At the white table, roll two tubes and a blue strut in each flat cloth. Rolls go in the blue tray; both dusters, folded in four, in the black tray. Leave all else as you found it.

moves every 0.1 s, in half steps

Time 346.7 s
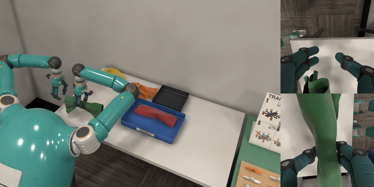C539 R432763540499600497451497413014t500478644i512509646m488509646e501716513 L396769565500600500552500586032t500525646i512476647m488476647e322720576

hold
hold
hold
hold
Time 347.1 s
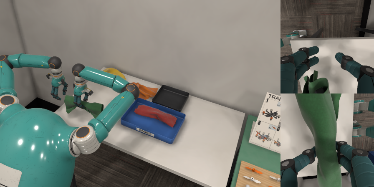C539 R432763540499600497451497413014t500478644i512509646m488509646e501716513 L396769565500600500552500586032t500525646i512476647m488476647e322720576

hold
hold
hold
hold
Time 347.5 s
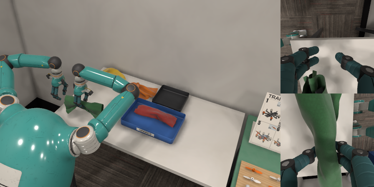C539 R432763540499600497451497413014t500478644i512509646m488509646e501716513 L396769565500600500552500586032t500525646i512476647m488476647e322720576

hold
hold
hold
hold
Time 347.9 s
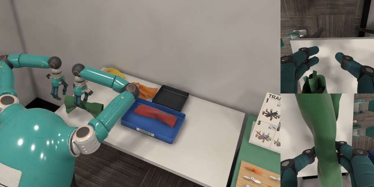C539 R432763540499600497451497413014t500478644i512509646m488509646e501716513 L396769565500600500552500586032t500525646i512476647m488476647e322720576

hold
hold
hold
hold
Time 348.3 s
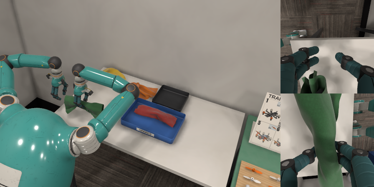C539 R432763540499600497451497413014t500478644i512509646m488509646e501716513 L396769565500600500552500586032t500525646i512476647m488476647e322720576

hold
hold
hold
hold
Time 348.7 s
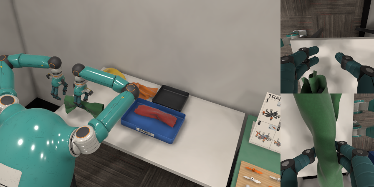C539 R432763540499600497451497413014t500478644i512509646m488509646e501716513 L396769565500600500552500586032t500525646i512476647m488476647e322720576

hold
hold
hold
hold
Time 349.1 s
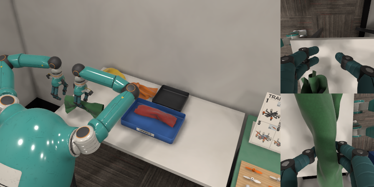C539 R432763540499600497451497413014t500478645i512509646m488509646e501716513 L396769565500600500552500586032t500525646i512476647m488476647e322720576

hold
hold
hold
Rt500501500i500499500m500499500
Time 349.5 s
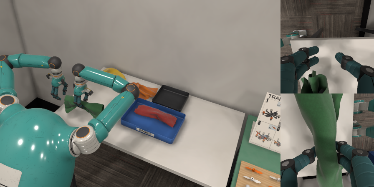C539 R432763540499600497451497413014t500478645i512509646m488508646e501716513 L396769565500600500552500586032t500525646i512476647m488476647e322720576

Rt500507498i500495498m500495498
Rt500514496i500490496m500490496
Rt500516494i500487494m500488494
Rt500516494
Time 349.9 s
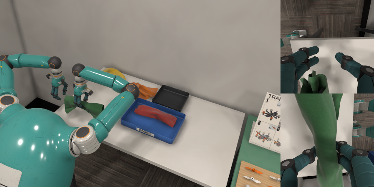C539 R432763540499600497451497413014t500478645i512509646m488509646e501716513 L396769565500600500552500586032t500525646i512476647m488476647e322720576

Rt500516494
Rm500488495
hold
hold
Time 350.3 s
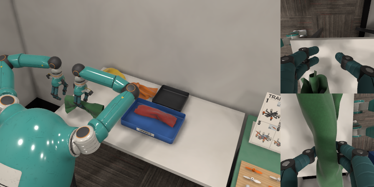C539 R432763540499600497451497413014t500478645i512509646m488508646e501716513 L396769565500600500552500586032t500525646i512476647m488476647e322720576

hold
hold
hold
hold
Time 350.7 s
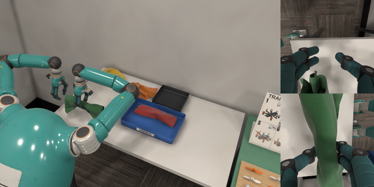C539 R432763540499600497451497413014t500478645i512509646m488509646e501716513 L396769565500600500552500586032t500525646i512476647m488476647e322720576

hold
hold
hold
hold
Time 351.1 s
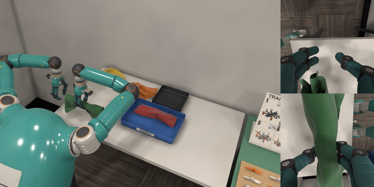C539 R432763540499600497451497413014t500478645i512509646m488509646e501716513 L396769565500600500552500586032t500525646i512476647m488476647e322720576

hold
hold
hold
hold
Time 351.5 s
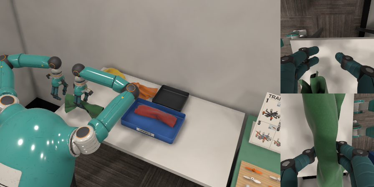C539 R432763540499600497451497413014t500478645i512509646m488509646e501716513 L396769565500600500552500586032t500525646i512476647m488476647e322720576

hold
hold
hold
hold
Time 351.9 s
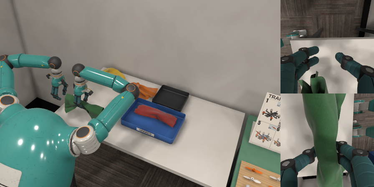C539 R432763540499600497451497413014t500478645i512509646m488509646e501716513 L396769565500600500552500586032t500525646i512476647m488476647e322720576

hold
hold
hold
hold
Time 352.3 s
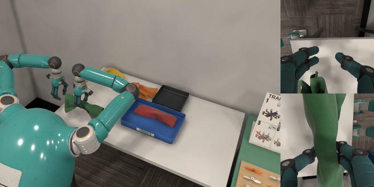C539 R432763540499600497451497413014t500478645i512509646m488509646e501716513 L396769565500600500552500586032t500525646i512476647m488476647e322720576

hold
hold
hold
hold
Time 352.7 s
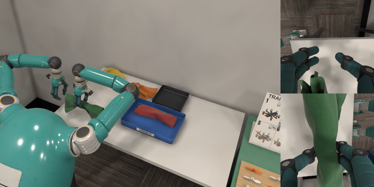C539 R432763540499600497451497413014t500478645i512509646m488509646e501716513 L396769565500600500552500586032t500525646i512476647m488476647e322720576

hold
hold
hold
hold
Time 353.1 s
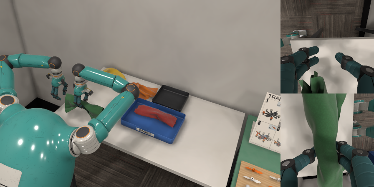C539 R432763540499600497451497413014t500478645i512509646m488509646e501716513 L396769565500600500552500586032t500525646i512476647m488476647e322720576

hold
hold
hold
hold
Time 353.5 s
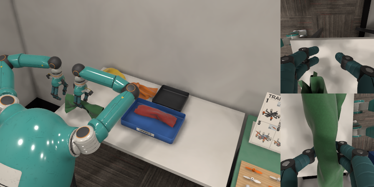C539 R432763540499600497451497413014t500478645i512509646m488509646e501716513 L396769565500600500552500586032t500525646i512476647m488476647e322720576

hold
hold
hold
hold
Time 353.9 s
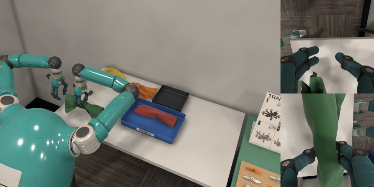C539 R432763540499600497451497413014t500478645i512509646m488508646e501716513 L396769565500600500552500586032t500525646i512476647m488476647e322720576

hold
hold
hold
hold
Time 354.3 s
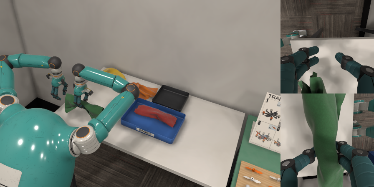C539 R432763540499600497451497413014t500478645i512509646m488508646e501716513 L396769565500600500552500586032t500525646i512476647m488476647e322720576

hold
hold
hold
hold
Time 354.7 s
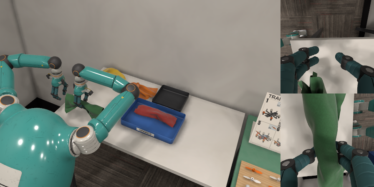C539 R432763540499600497451497413014t500478645i512509646m488508646e501716513 L396769565500600500552500586032t500525646i512476647m488476647e322720576

hold
hold
hold
hold
hold
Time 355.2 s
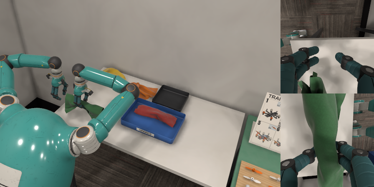C539 R432763540499600497451497413014t500478645i512509646m488508646e501716513 L396769565500600500552500586032t500525646i512476647m488476647e322720576

hold
hold
hold
hold
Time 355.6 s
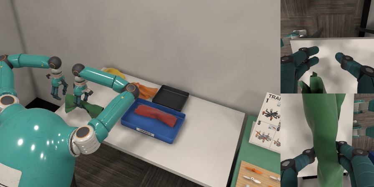C539 R432763540499600497451497413014t500478645i512509646m488508646e501716513 L396769565500600500552500586032t500525646i512476647m488476647e322720576

hold
hold
hold
hold
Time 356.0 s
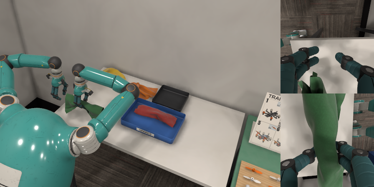C539 R432763540499600497451497413014t500478645i512509646m488508646e501716513 L396769565500600500552500586032t500525646i512476647m488476647e322720576

hold
hold
hold
hold
hold
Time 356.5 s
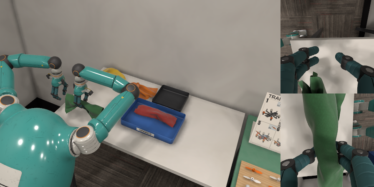C539 R432763540499600497451497413014t500478645i512509646m488508646e501716513 L396769565500600500552500586032t500525646i512476647m488476647e322720576

hold
hold
hold
hold
hold
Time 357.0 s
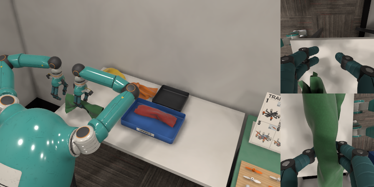C539 R432763540499600497451497413014t500478645i512509646m488508646e501716513 L396769565500600500552500586032t500525646i512476647m488476647e322720576

hold
hold
hold
hold
hold
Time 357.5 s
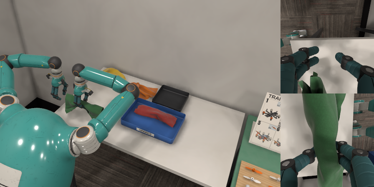C539 R432763540499600497451497413013t500478645i512509646m488508646e501716513 L396769565500600500552500586032t500525646i512476647m488476647e322720576

hold
Ri500488495
Rt500508497i500491497m500493497
hold
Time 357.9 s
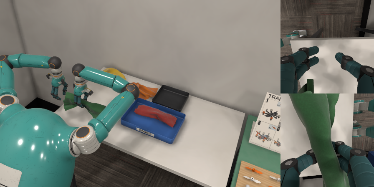C539 R432763540499600497451497413000t500487642i512503644m488501643e501716513 L396769565500600500552500586032t500525646i512476647m488476647e322720576

hold
Rt500508497i500491496
Rt500509497
Rm500493497
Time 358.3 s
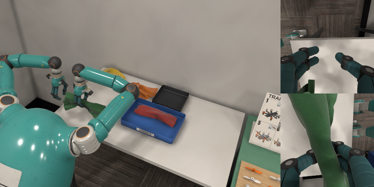C539 R432763540499600497451497413000t500487642i512503645m488501643e501716513 L396769565500600500552500586032t500525646i512476647m488476647e322720576

hold
Ri500490496
Rt500509497m500492497
hold
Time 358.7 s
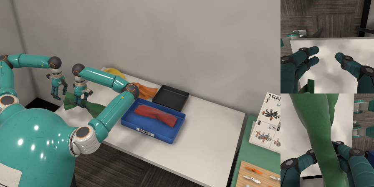C539 R432763540499600497451497413000t500488642i512503645m488501644e501716513 L396769565500600500552500586032t500525646i512476647m488476647e322720576

Rt500510496
Ri500489495m500492496
Rm500491496
hold
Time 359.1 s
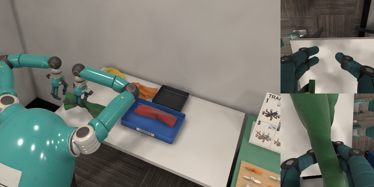C539 R432763540499600497451497413000t500487643i512503645m488501644e501716513 L396769565500600500552500586032t500525646i512476647m488476647e322720576

hold
Rt500511496
hold
hold
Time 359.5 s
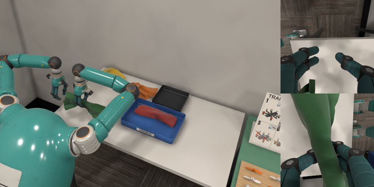C539 R432763540499600497451497413000t500487643i512503646m488500644e501716513 L396769565500600500552500586032t500525646i512476647m488476647e322720576

Ri500488495
hold
hold
Rt500512495i500488494m500490496
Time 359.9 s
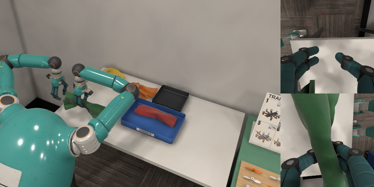C539 R432763540499600497451497413000t500488643i512502646m488500645e501716513 L396769565500600500552500586032t500525646i512476647m488476647e322720576

hold
hold
hold
Rm500490495
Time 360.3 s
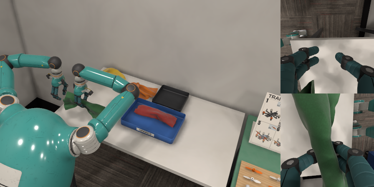C539 R432763540499600497451497413000t500487643i512502646m488500645e501716513 L396769565500600500552500586032t500525646i512476647m488476647e322720576

hold
hold
hold
hold
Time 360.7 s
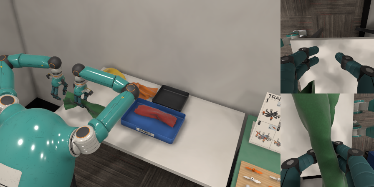C539 R432763540499600497451497413000t500487643i512502646m488500645e501716513 L396769565500600500552500586032t500525646i512476647m488476647e322720576

hold
hold
hold
hold
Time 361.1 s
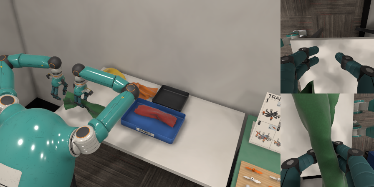C539 R432763540499600497451497413000t500487643i512502646m488500645e501716513 L396769565500600500552500586032t500525646i512476647m488476647e322720576

hold
hold
hold
hold
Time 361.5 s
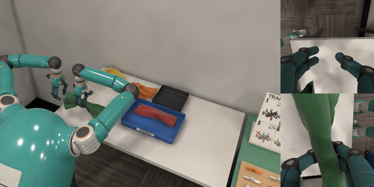C539 R432763540499600497451497413000t500487643i512502646m488500645e501716513 L396769565500600500552500586032t500525646i512476647m488476647e322720576

hold
hold
hold
hold
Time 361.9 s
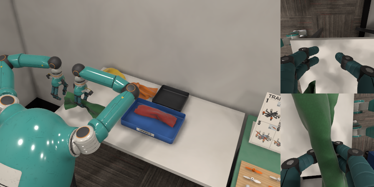C539 R432763540499600497451497413000t500488643i512502646m488500645e501716513 L396769565500600500552500586032t500525646i512476647m488476647e322720576

hold
hold
hold
hold
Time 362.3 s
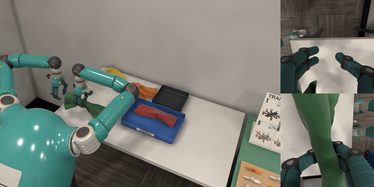C539 R432763540499600497451497413000t500488643i512502646m488500645e501716513 L396769565500600500552500586032t500525646i512476647m488476647e322720576

hold
hold
hold
hold
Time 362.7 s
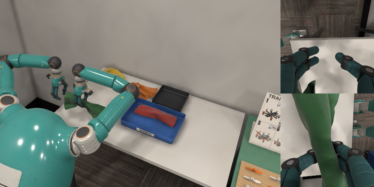C539 R432763540499600497451497413000t500488643i512502646m488500645e501716513 L396769565500600500552500586032t500525646i512476647m488476647e322720576

hold
hold
hold
hold
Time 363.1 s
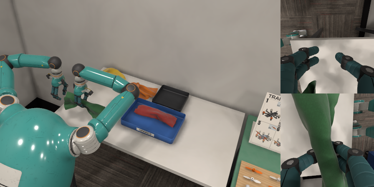C539 R432763540499600497451497413000t500488643i512502646m488500645e501716513 L396769565500600500552500586032t500525646i512476647m488476647e322720576

hold
hold
hold
hold
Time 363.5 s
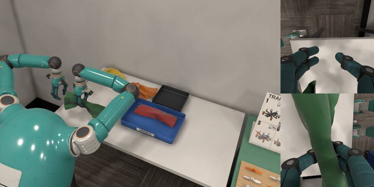C539 R432763540499600497451497413000t500488643i512502646m488500645e501716513 L396769565500600500552500586032t500525646i512476647m488476647e322720576

hold
hold
hold
hold
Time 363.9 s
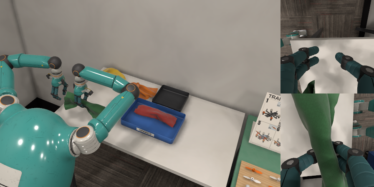C539 R432763540499600497451497413000t500488643i512502646m488500645e501716513 L396769565500600500552500586032t500525646i512476647m488476647e322720576

hold
hold
hold
hold
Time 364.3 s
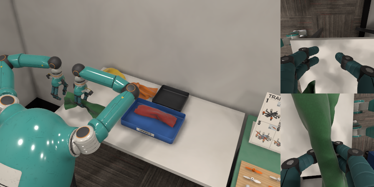C539 R432763540499600497451497413000t500488643i512502646m488500645e501716513 L396769565500600500552500586032t500525646i512476647m488476647e322720576

hold
hold
hold
hold
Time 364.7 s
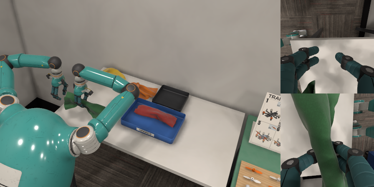C539 R432763540499600497451497413000t500488643i512502646m488500645e501716513 L396769565500600500552500586032t500525646i512476647m488476647e322720576

hold
hold
hold
hold
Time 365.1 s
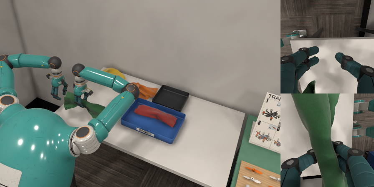C539 R432763540499600497451497413000t500488643i512502646m488500645e501716513 L396769565500600500552500586032t500525646i512476647m488476647e322720576

hold
Ri500488494
hold
hold
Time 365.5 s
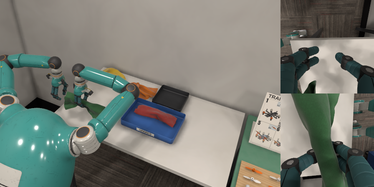C539 R432763540499600497451497413000t500488643i512502646m488500645e501716513 L396769565500600500552500586032t500525646i512476647m488476647e322720576

hold
hold
hold
hold
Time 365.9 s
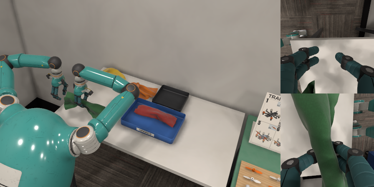C539 R432763540499600497451497413000t500488643i512502646m488500645e501716513 L396769565500600500552500586032t500525646i512476647m488476647e322720576

R502502507501502498500
R506504514499504496500
R509506519498506493500
R510508522498506491500
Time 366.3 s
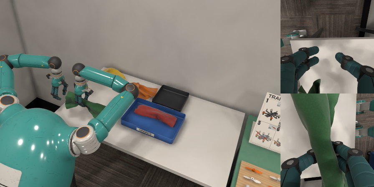C539 R433764542501600497449498414000t500488643i512502646m488500645e499717514 L396769565500600500552500586032t500525646i512476647m488476647e322720576

R512510524499508489500
R511510526499508489500
R511512528499508489500
R513514529499508489500
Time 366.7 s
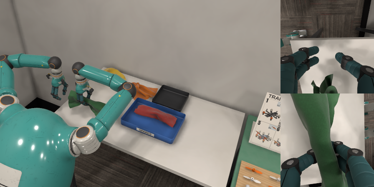C539 R436766548509599495444501417000t500488643i512502646m488500645e496717516 L396769565500600500552500586032t500525646i512476647m488476647e322720576

R513518527498508493500
R513520527497506497500
R513522527496504499500
R513524527498504501500
